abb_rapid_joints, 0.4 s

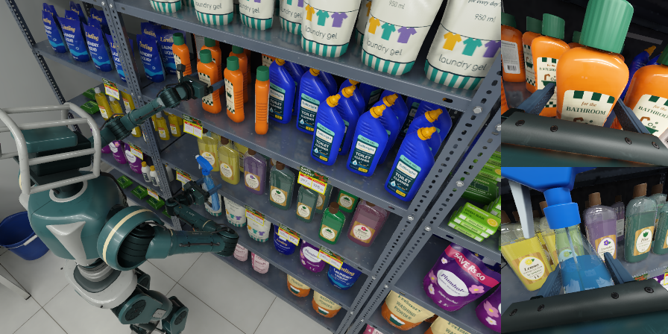R joints 51 28 -94 111 -35 -96 -85, 505 -98 160, 98 -17 -8, -17 -98 5, 70. L joints 86 7 -54 79 7 -70 -128, 684 12 550, 100 -7 -6, -7 -100 -1, 106. Torso joints 477. Base. Camera -138 -763 1168, 57 41 -71, 58 -82 -1
T_ROB_R: MoveAbsJ [51.1,27.9,-94.3,110.5,-35.3,-96.2,-84.6], vmax, fine, tool0;
T_ROB_R: g_MoveTo 70.1;
T_ROB_L: MoveAbsJ [86.1,7.1,-54.0,79.1,6.5,-69.8,-128.5], vmax, fine, tool0;
T_ROB_L: g_MoveTo 106.0;
Set_torso [477.2];
Set_base [0.0,0.0,0.0];

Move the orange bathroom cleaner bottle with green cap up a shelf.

T_ROB_R: MoveAbsJ [51.1,27.9,-94.3,110.8,-35.2,-96.4,-84.8], vmax, fine, tool0;
T_ROB_R: g_MoveTo 60.3;
T_ROB_L: MoveAbsJ [85.0,8.8,-54.0,86.6,6.5,-75.2,-127.7], vmax, fine, tool0;
Set_base [0.0,-0.2,0.0];
